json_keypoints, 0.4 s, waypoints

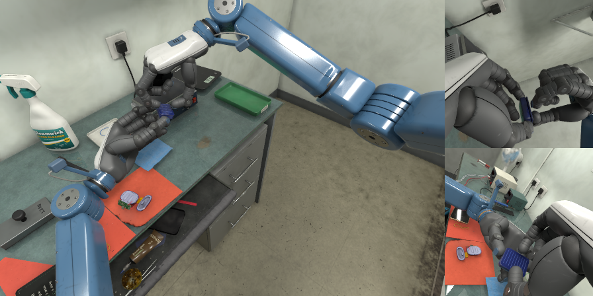R 815 -100 221, 1 31 -95, 25 92 30, 14, tips 24 41 155, 24 92 157, 9 62 105, -14 58 93, -30 56 85. L 808 -77 206, -22 -93 29, -96 26 11, 27, tips 22 -44 176, 30 -108 178, 6 -75 174, -18 -88 172, -39 -92 155. Camera 321 107 611, 54 -43 -72, -63 -78 0
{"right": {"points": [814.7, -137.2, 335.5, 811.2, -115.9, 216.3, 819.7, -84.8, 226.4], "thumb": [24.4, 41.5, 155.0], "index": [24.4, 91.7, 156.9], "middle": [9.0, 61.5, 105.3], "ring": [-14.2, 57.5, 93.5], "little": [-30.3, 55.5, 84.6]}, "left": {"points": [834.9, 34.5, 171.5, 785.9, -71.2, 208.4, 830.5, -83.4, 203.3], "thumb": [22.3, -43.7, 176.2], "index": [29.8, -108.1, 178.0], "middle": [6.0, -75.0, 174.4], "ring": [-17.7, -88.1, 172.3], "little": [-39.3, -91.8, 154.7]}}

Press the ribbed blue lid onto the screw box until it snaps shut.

{"right": {"points": [808.6, -139.4, 336.6, 809.7, -115.5, 218.1, 817.0, -88.6, 227.2], "thumb": [24.7, 43.2, 153.6], "index": [25.5, 83.9, 155.5], "middle": [9.0, 61.7, 105.1], "ring": [-14.3, 57.6, 93.0], "little": [-30.0, 55.5, 83.6]}, "left": {"points": [834.8, 34.6, 171.6, 793.0, -73.1, 207.7, 823.2, -81.4, 204.3], "thumb": [26.9, -68.9, 168.1], "index": [28.8, -83.1, 172.5], "middle": [6.0, -74.9, 174.4], "ring": [-17.8, -88.0, 172.3], "little": [-39.2, -91.7, 154.8]}}
